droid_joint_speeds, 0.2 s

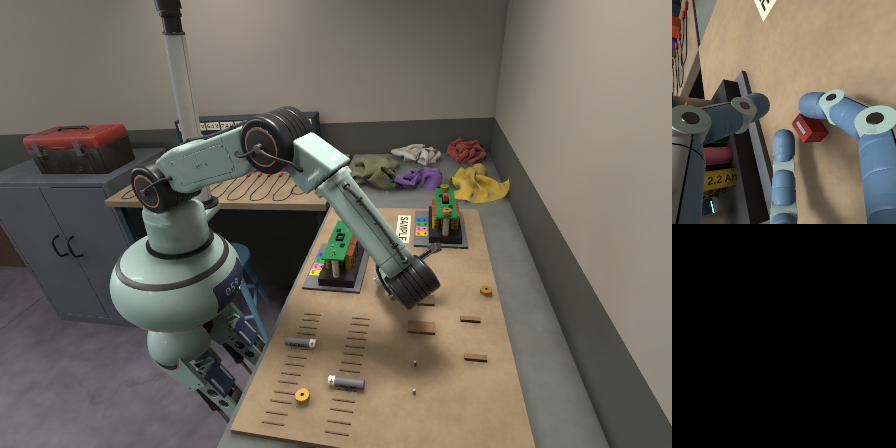R joints 17 57 75 50 86 33, 508 27 900, -19 84 -50, 12 -49 -87, 26, tips 0 -21 147, 19 11 146, -18 10 147. Torso joints 288. Base. Camera 570 -714 1455, -22 84 -50, 97 20 -9

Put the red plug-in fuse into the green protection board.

[-0.22, -0.73, 0.62, -0.53, -0.96, 0.31, 0.82, 0.000, 0.000, 0.000, 0.000, 0.000, 0.000, 0.000, 0.000, 0.000, 0.000, 0.000, 0.000, 0.00]
